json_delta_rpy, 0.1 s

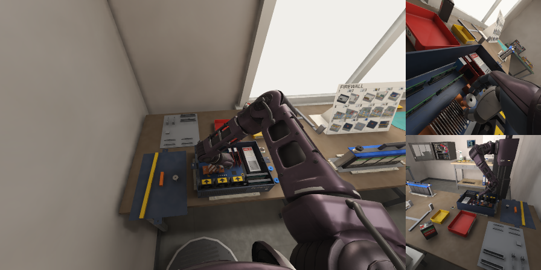R 445 -184 58, 0 0 -100, 10 -99 0, 33, tips 11 17 104, 20 61 105, 6 63 105, -9 36 48, -18 34 44. Base. Head -12 48. Camera 129 -19 660, 65 -14 -74, -21 -98 0

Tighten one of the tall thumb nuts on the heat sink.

{"arm": {"position": {"x": -0.3, "y": 0.4, "z": -0.6}, "rotation": {"roll": 0.0, "pitch": 0.0, "yaw": 11.0}, "grip": 0.46}}
